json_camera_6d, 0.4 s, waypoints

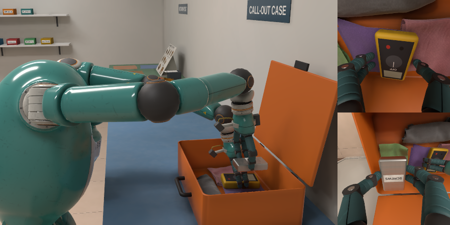R 227 138 1081, 14 95 28, -14 -26 95, 51, tips 0 -35 145, 12 33 147, -12 33 146. L 249 230 1315, 25 94 24, -6 -23 97, 84, tips 0 52 146, 12 -49 147, -12 -49 147. Base. Camera 1419, -1 -96 -27
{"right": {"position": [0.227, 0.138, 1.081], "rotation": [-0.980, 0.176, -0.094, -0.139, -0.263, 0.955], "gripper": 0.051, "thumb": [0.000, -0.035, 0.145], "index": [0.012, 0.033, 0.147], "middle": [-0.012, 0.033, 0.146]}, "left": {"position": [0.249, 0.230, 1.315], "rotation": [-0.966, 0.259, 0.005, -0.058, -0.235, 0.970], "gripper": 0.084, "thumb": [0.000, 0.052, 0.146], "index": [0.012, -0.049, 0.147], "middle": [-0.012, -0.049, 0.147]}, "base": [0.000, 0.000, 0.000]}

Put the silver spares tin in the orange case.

{"right": {"position": [0.227, 0.138, 1.081], "rotation": [-0.980, 0.176, -0.094, -0.139, -0.263, 0.955], "gripper": 0.036, "thumb": [0.000, -0.019, 0.142], "index": [0.012, 0.022, 0.145], "middle": [-0.012, 0.020, 0.143]}, "left": {"position": [0.247, 0.219, 1.312], "rotation": [-0.966, 0.260, 0.005, -0.058, -0.235, 0.970], "gripper": 0.087, "thumb": [0.000, 0.052, 0.145], "index": [0.012, -0.051, 0.146], "middle": [-0.012, -0.051, 0.147]}, "base": [0.000, 0.000, 0.000]}
